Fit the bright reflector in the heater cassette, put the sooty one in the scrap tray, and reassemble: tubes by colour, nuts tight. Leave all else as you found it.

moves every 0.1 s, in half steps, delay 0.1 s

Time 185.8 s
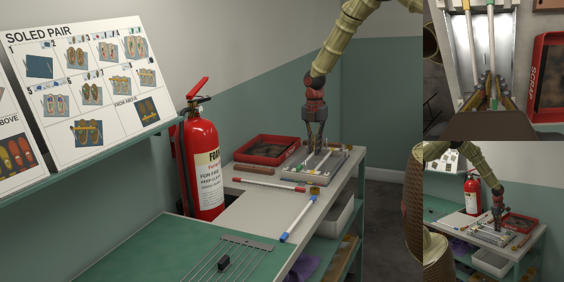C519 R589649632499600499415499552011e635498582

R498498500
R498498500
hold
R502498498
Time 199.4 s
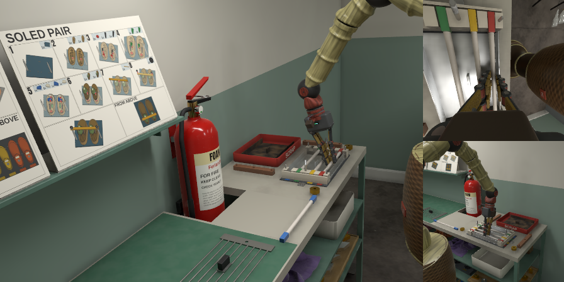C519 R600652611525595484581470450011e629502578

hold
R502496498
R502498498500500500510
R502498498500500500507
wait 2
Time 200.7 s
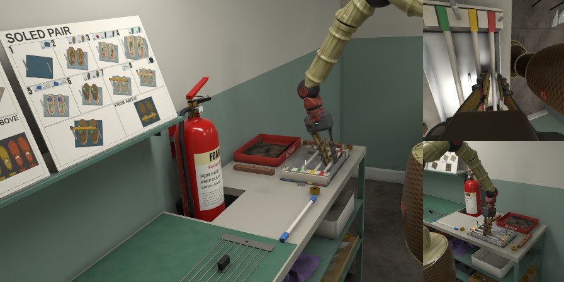C519 R600652611526595484581470450018e629502578

R496462499
R490444489502500502500
R487444469503500504500
R471454438505500507500
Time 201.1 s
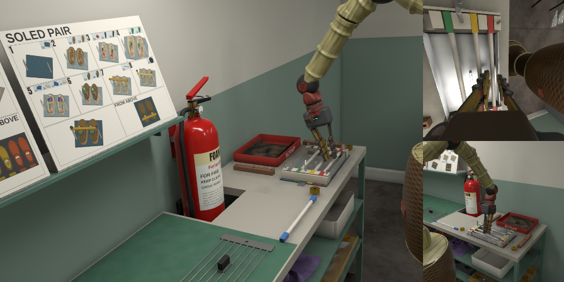C519 R599646610525596485581470450018e631499575

R456474405506500511500
R445492385508500515500
R442502381509500517500
R444508381509500519500
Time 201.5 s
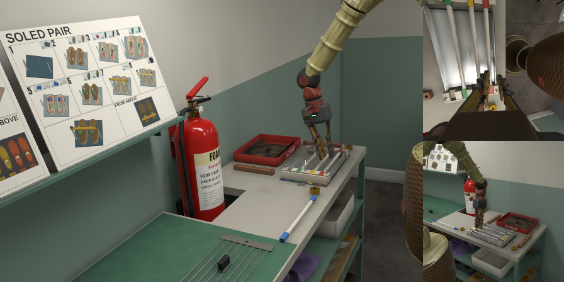C519 R590640594518598490583479449018e634492562

R444508381511500521500
R444508381511500523500
R442508381509500523500
R442508381509500523500
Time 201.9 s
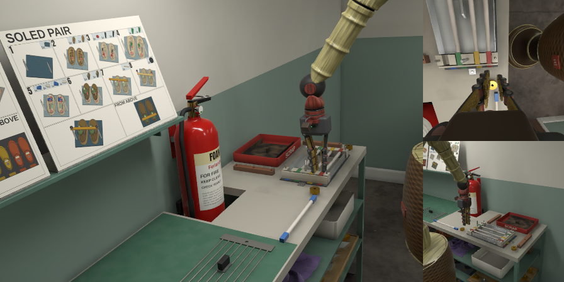C519 R578642570505600499585495448018e635489548

R442508381509500523500
R442508381509500521500
R445510383507500519500
R445514385507500519500
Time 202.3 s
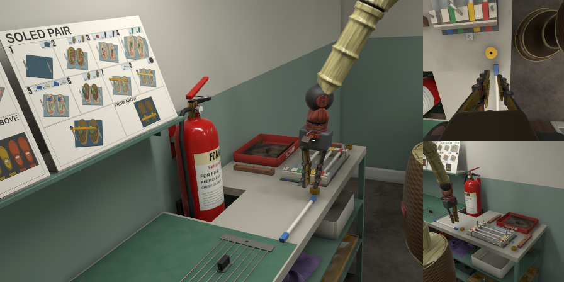C519 R566644546491599508585512448018e634490535

R450518394506500515500
R465526424504500512500
R480532458
R494524485
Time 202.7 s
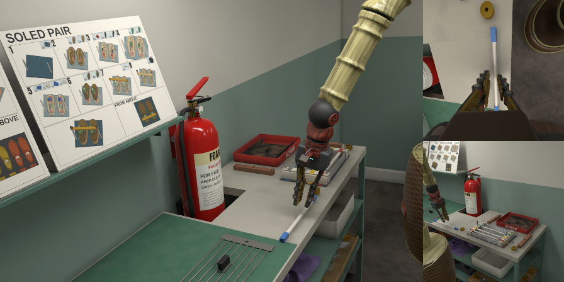C519 R556648525481597514583523449018e630495524

hold
R502498502498500502500
hold
hold
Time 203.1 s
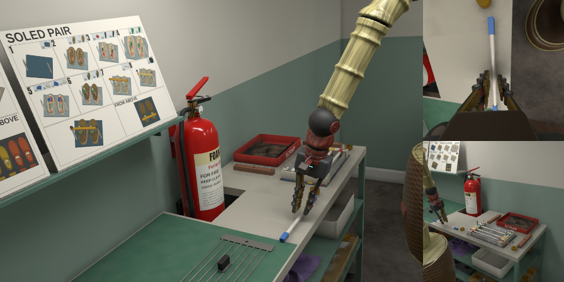C519 R555651523480597513583524449018e629498523

hold
hold
hold
R503496506
hold
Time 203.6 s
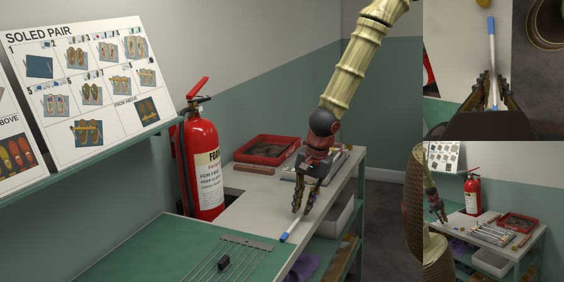C519 R555652523480597513583524449018e628498523

hold
hold
R500512502
R498524502
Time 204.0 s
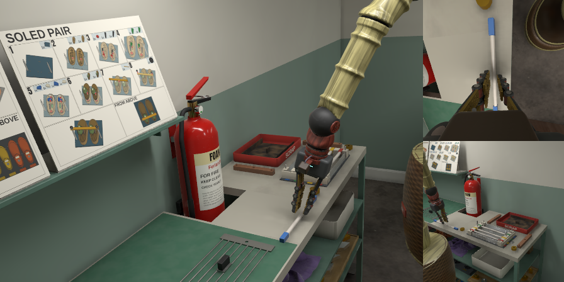C519 R555652523480597513583524449018e629498524

R496528503
R496518503
R500508502
hold
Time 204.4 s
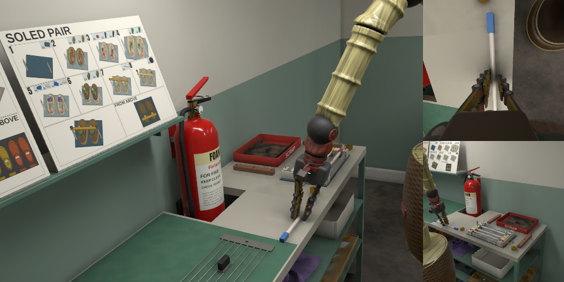C519 R554657524480597513583524449018e625501523

R502500502500500502489
hold
hold
hold
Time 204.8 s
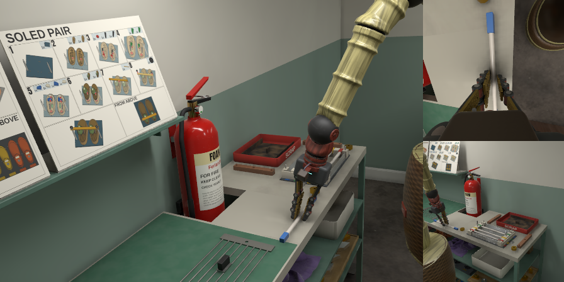C519 R554657524479597513583524449018e625502523

hold
hold
hold
R502496502500500500496
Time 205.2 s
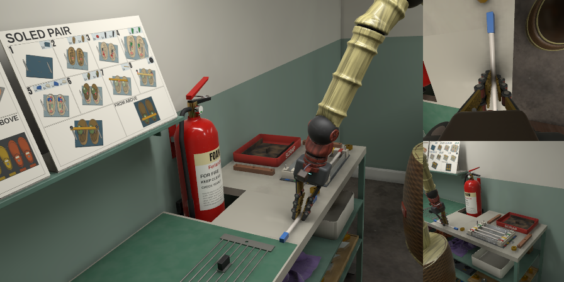C519 R554657524479597513583524449011e625502523

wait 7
R502496500
hold
hold
hold
R503472506
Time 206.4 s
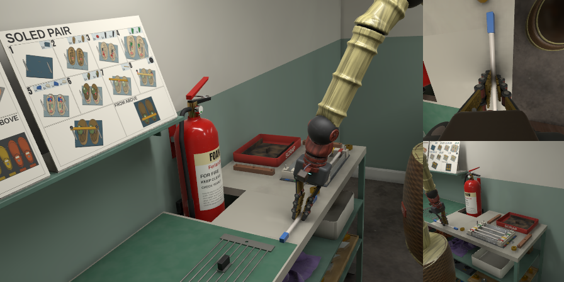C519 R554657524479597513583524449011e625502523

R506446513
R510420539
R518414566
R522422594
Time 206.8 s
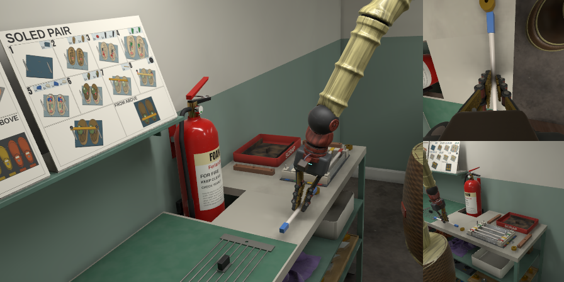C519 R555648527479597513583525449011e631496525

R526440611
R528460621
R528470623502500500500
R528480625
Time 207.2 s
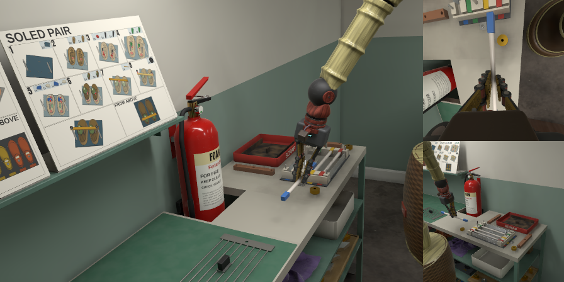C519 R559636548479597512583524449011e640487534

R529484627
R529490629
R531492629
R531496629
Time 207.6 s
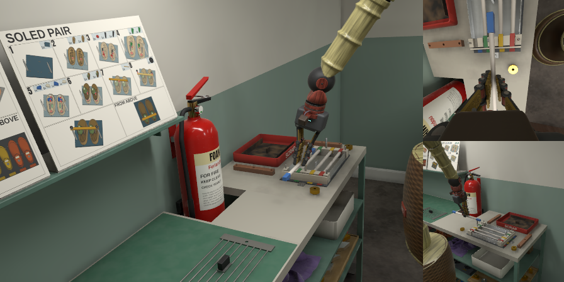C519 R565633573479597511583524449011e643485544

R531494629504500499500
R529496629
R531498629
R531510627
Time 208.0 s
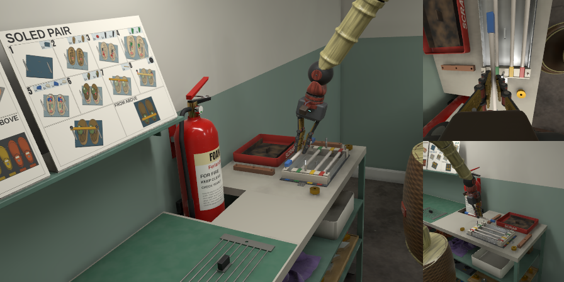C519 R570632599479597512583524450011e644486554

R527522619
R522544594
R515560562
R508558529
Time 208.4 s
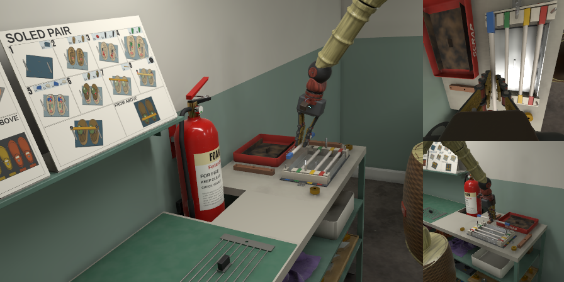C519 R575637622479597511583524449011e641491567

R505544507
R502522498
hold
hold
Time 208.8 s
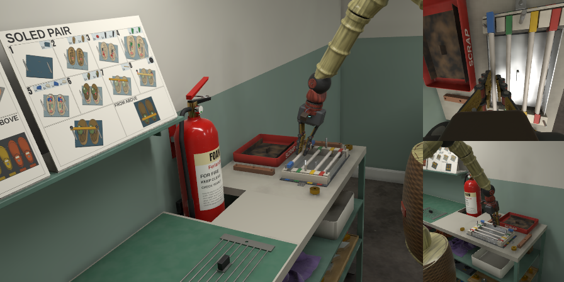C519 R576647626479597513583525450011e638496572

hold
hold
hold
R501496496
R501496494
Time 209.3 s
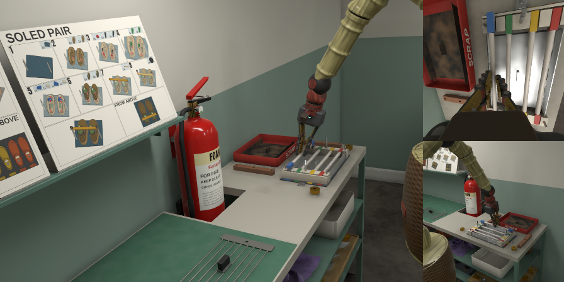C519 R576647626479597513583525450011e637497572

hold
hold
hold
R502500498
R502504498
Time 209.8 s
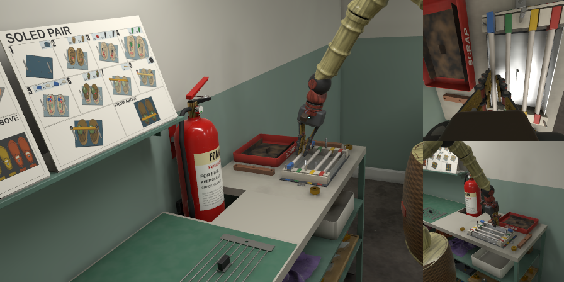C519 R576647626479597513583525450011e637496572

R501506496
R500502498
hold
R498498500
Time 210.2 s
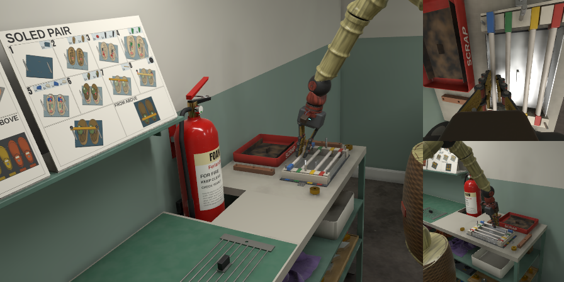C519 R576648626479597513583525450011e637497573

hold
R502498498
R504496497
R506496497
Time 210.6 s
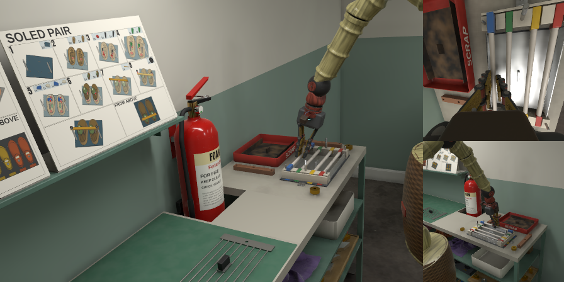C519 R576649626479597513583525450011e636498573

R504498497
R502500498
R500502498502500502500
R499504496505500507500
